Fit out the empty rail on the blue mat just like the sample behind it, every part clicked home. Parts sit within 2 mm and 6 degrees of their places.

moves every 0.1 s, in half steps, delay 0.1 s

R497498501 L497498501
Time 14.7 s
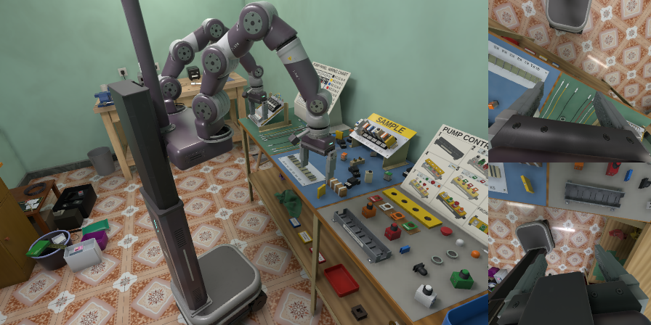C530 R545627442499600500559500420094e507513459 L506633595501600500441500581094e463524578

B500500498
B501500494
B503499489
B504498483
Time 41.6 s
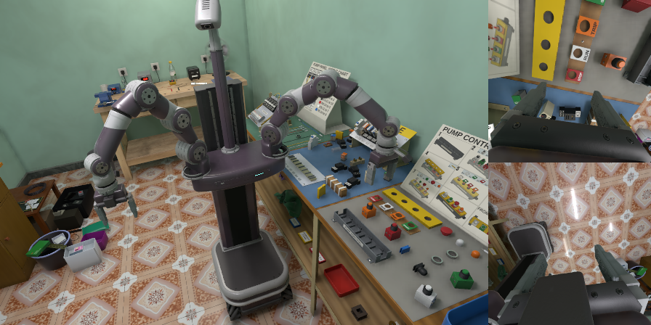C530 R369662448500600501405500470094e406560484 L618669485500600501406501466086e569574510

B430500504
B432499504
B436499503
B441500503
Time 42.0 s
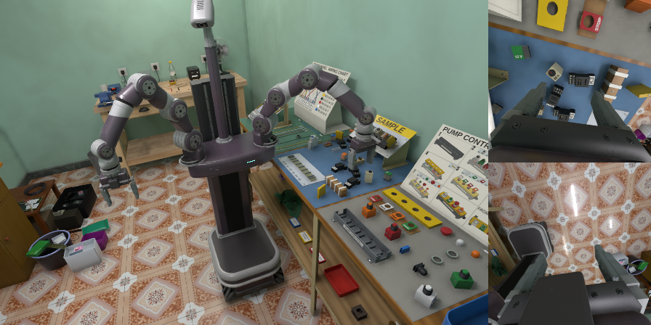C530 R360662478500600501405500469094e396560518 L609669519500600501406501465086e558574546

B446500503
B452500502
B459500502
B467500502
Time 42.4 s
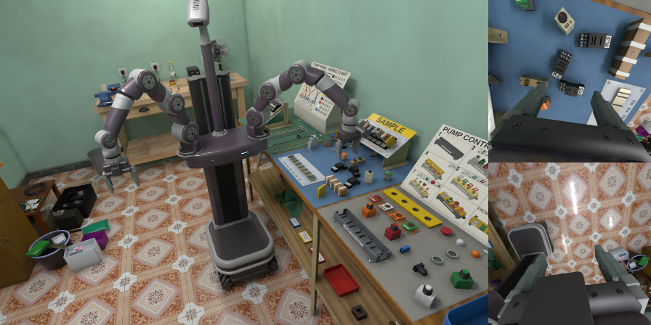C530 R354662498500600501405500468094e390560537 L603668540500600501407501465086e552574567

B474500501
B482500500
B491500500
hold
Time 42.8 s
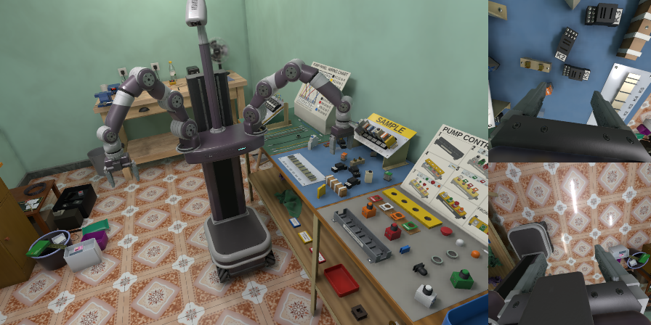C530 R352662505500600501405500468094e388560545 L600668548500600501407501464086e549574574

hold
hold
hold
hold
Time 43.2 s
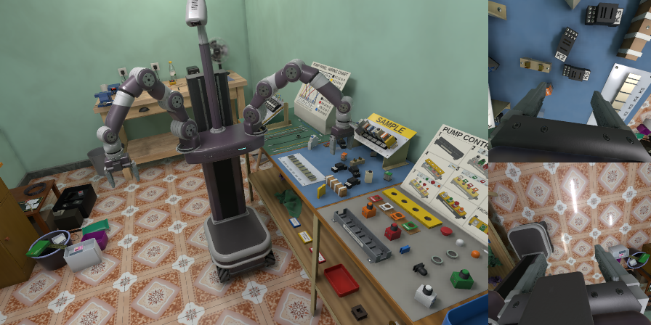C530 R352662504500600501405500468094e388560545 L600669548500600501407501464086e549574575

L497512494
L494530486498504499500
L492540476498506499500
L491544473498506499500
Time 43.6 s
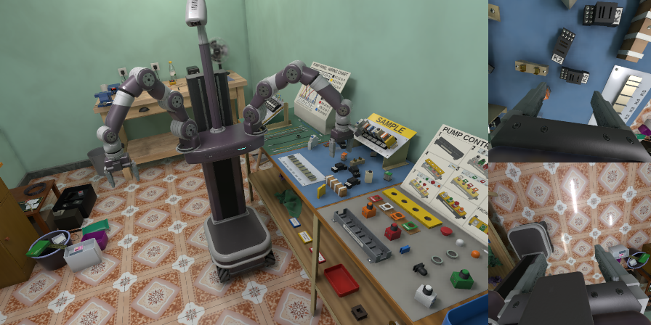C530 R352662505500600501405500468094e388560545 L600673545501600500406501466086e550576573

L494550481
L497554494
L500548500498500499500
L499540502
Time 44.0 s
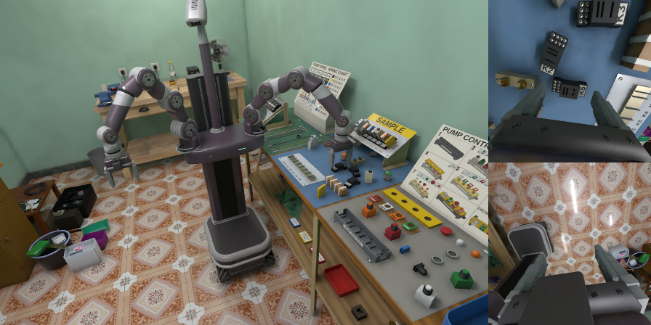C530 R352662505500600501405500468094e388560545 L599684542501600500405501468086e553582569

L498528504
L499516502
L499510502
L499506502
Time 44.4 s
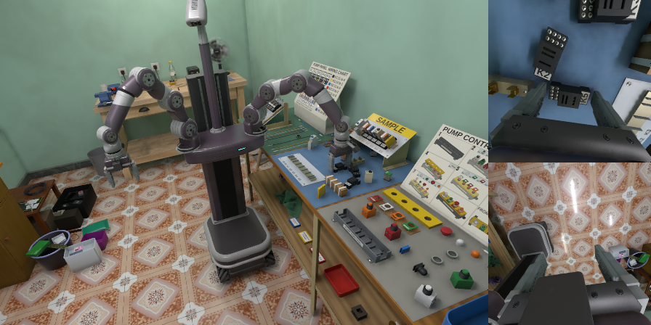C530 R352662505500600501405500468094e388560545 L599690542501600500405501468086e555586568

L499502502
hold
L499498502500500500460
L499498502500500500460
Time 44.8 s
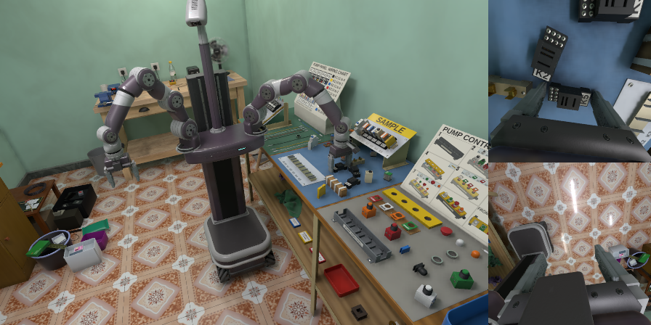C530 R352662505500600501405500468094e388560545 L599691542501600500405501468085e555586568

L500498500500500500460
L500498500500500500490
L499498502498500499490
L499498502498500499490
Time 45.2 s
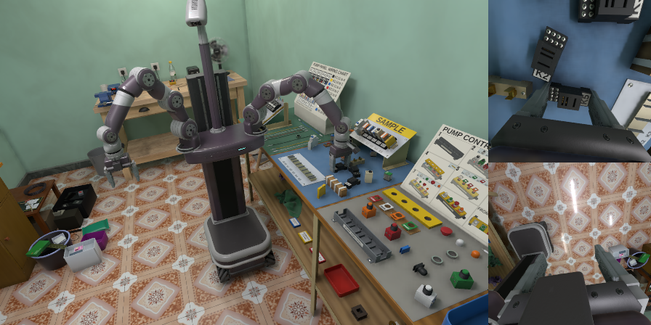C530 R352662505500600501405500468094e388560545 L599691542501600499405501468071e555586568

hold
hold
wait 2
L497482501
L493464501
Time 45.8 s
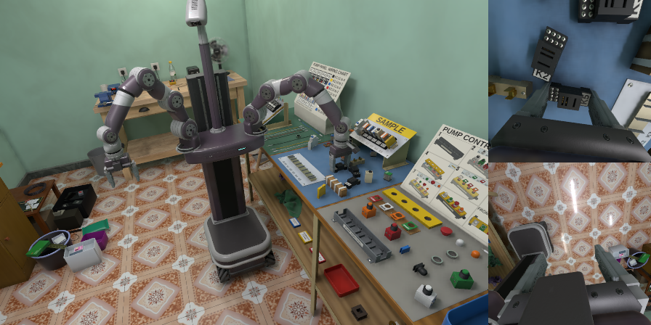C530 R352662505500600501405500468094e388560545 L599691542501600499405501468071e555586568

L475448496
L454440489
L426442482502502501500
L406454478
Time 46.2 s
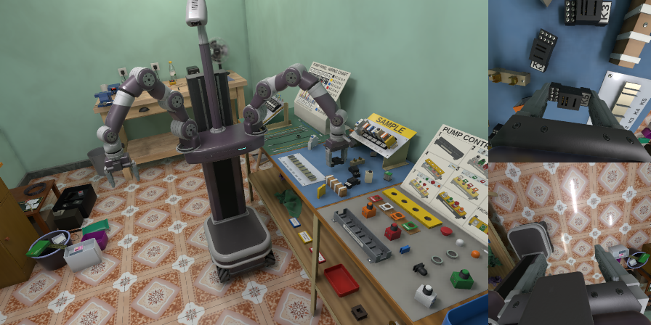C530 R352662505500600501405500468094e388560545 L589678539502600499405502468071e546575569

L395472477501502503500
L393488476
L404508477
L422524482501502503500
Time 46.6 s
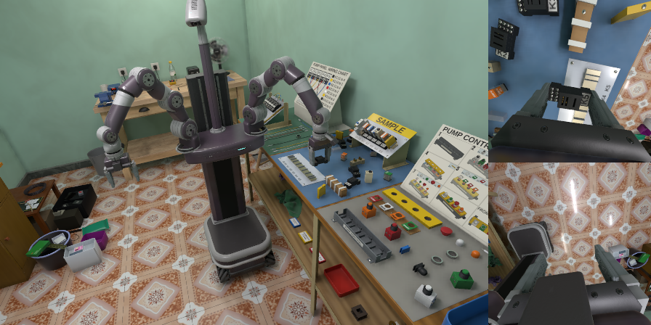C530 R352662505500600501405500468094e388560545 L567676534502600500405502469071e533569568

L449532489
L473532495
L488526498
L496520500
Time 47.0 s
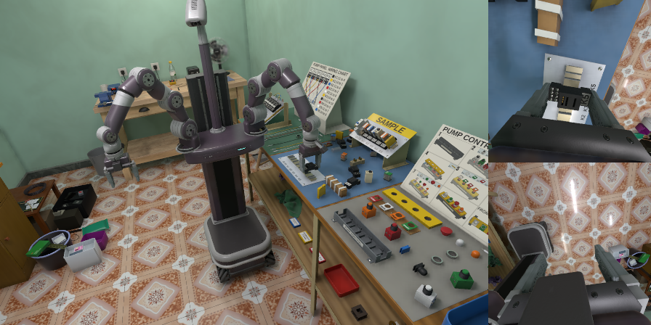C530 R352662505500600501405500468094e388560545 L560682532501600500405501470071e532570565

L499512502
L502506501
hold
hold
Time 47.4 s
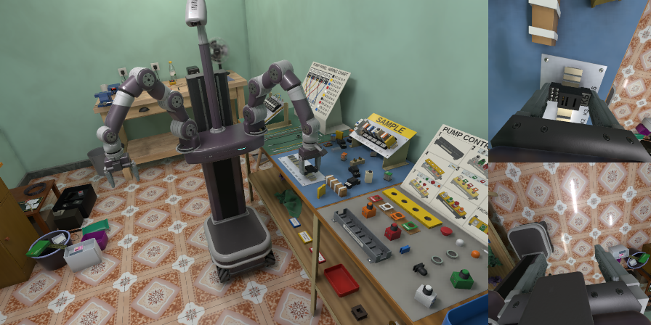C530 R352662505500600501405500468094e388560545 L560684532501600500405501470071e533572564

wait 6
L499502502
L499508502
L499514502
L499520502
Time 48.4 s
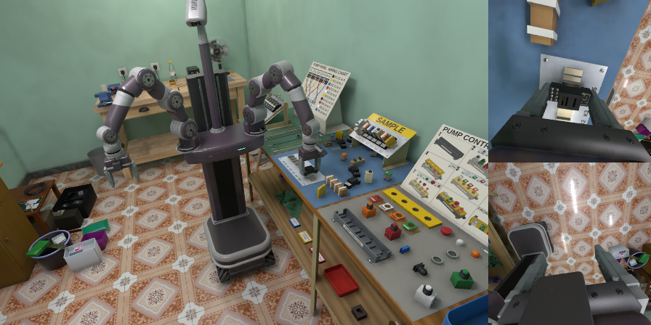C530 R352662505500600501405500468094e388560545 L560686532501600500405501470071e533573563

L499518502
L499514502
L499512502
L499512502
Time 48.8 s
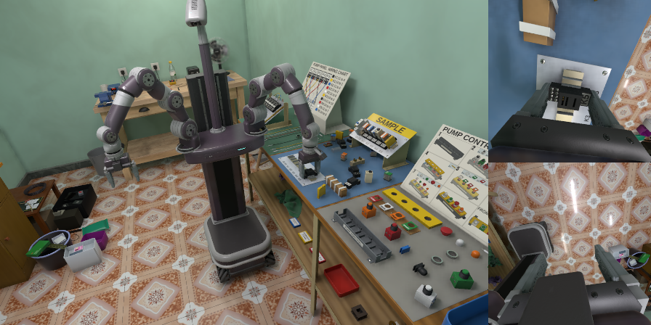C530 R352662505500600501405500468094e388560545 L560690532501600500405501470071e534575562

L501514503
L501520503
hold
hold
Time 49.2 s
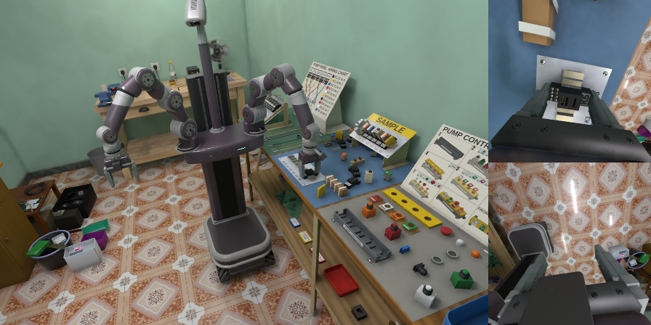C530 R351662505500600501405500468094e387560545 L560690532501600500405501470071e535576561

L499510502
L499504502
L499498502
L499494502
hold
